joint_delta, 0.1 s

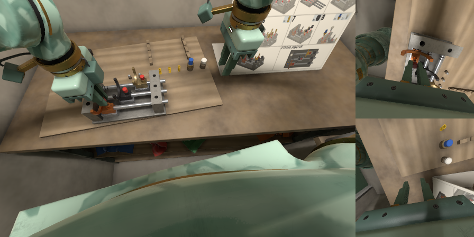R joints 120 56 -99 126 136 -107 20, 415 -223 967, 0 1 -100, 99 -11 0, 30. L joints 103 40 -84 125 133 -117 28, 408 139 944, 0 0 -100, 99 -11 0, 13. Torso joints 242. Base. Camera 166 -15 1252, 39 -10 -91, -25 -97 0

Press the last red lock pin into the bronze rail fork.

L497500500501496503499487 B500500500
